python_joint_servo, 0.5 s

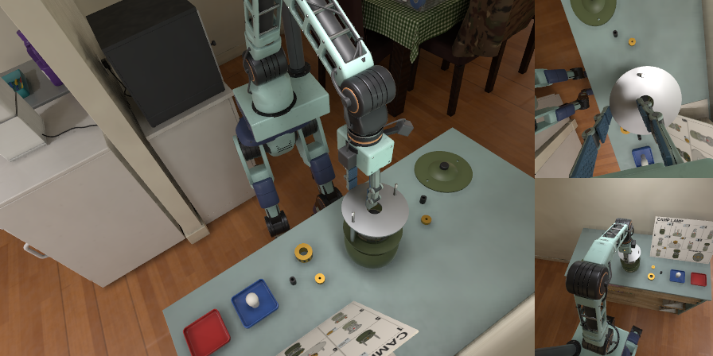R joints -4 19 3 102 -2 59 -93, 498 46 1065, 0 -1 -100, 99 17 0, 54. Torso joints 394. Base. Camera 878 -192 1706, -63 7 -77, 34 92 -20
arm.servo_j([-0.069, 0.340, 0.045, 1.773, -0.030, 1.027, -1.616])
arm.gripper.move(0.054)
torso.move(0.394)
base.move(0.000, 0.000, 0.000)

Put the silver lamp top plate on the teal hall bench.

arm.servo_j([-0.067, 0.324, 0.046, 1.756, -0.029, 1.060, -1.617])
arm.gripper.move(0.046)
